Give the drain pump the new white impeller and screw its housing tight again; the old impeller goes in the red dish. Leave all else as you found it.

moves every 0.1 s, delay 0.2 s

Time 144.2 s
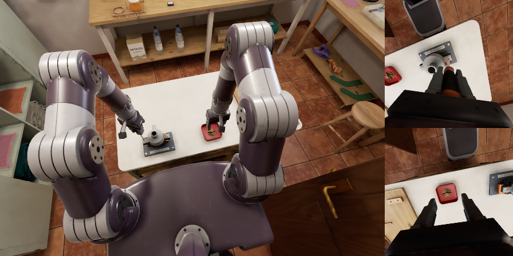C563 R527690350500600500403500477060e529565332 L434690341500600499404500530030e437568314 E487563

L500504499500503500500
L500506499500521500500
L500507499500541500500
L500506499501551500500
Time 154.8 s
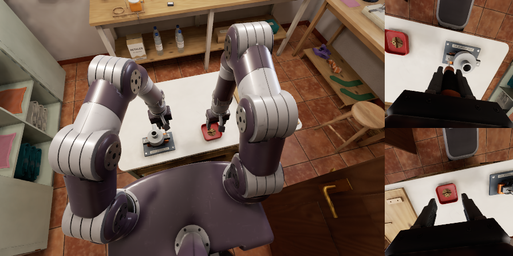C563 R527690350500600500403500477060e529565333 L464691349500600500401501485030e457572316 E487563

L499506498500561500500
L499506498501559500500
L499506498501560500500
L499506499500560501500
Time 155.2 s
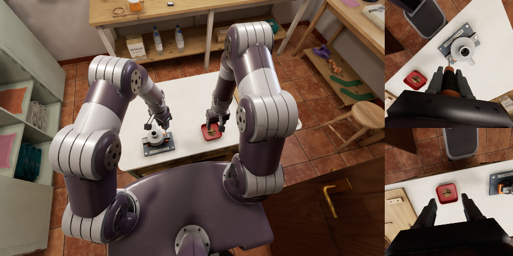C563 R527690350500600500403500477060e529565333 L463691349500600500426501567030e457573317 E487563

L500506499500560501500
L500506498501559501500
L499506498501560500500
L499506499500560500500
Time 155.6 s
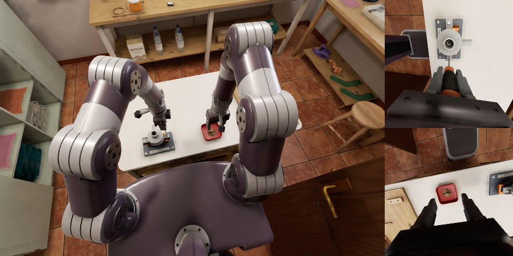C563 R527690350500600500403500477060e529565333 L463691349500600499505501600030e457573317 E487563

L499506499500560501500
L500506498501560501500
L500505498501556500500
L499500498500536500500
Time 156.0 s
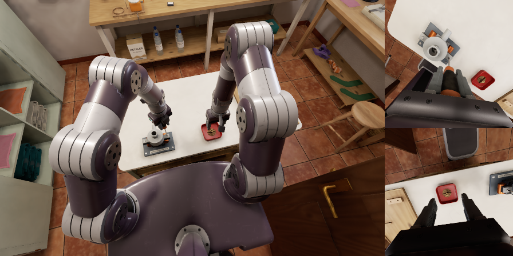C563 R527690350500600500403500477060e529565333 L463691350500600499581500559030e457573317 E487563

L499495499500509500500
L499493499500478500500
L499495498500454500500
L500498497500443500500
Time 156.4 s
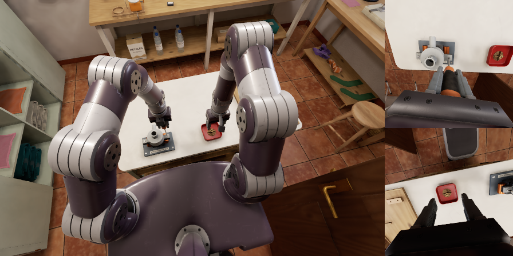C563 R527690350500600500403500477060e529565332 L463691349500600500599500512030e457572315 E487563

L500499498500441500500
L500499499500441500500
L499499499500442499500
L499499499500441499500
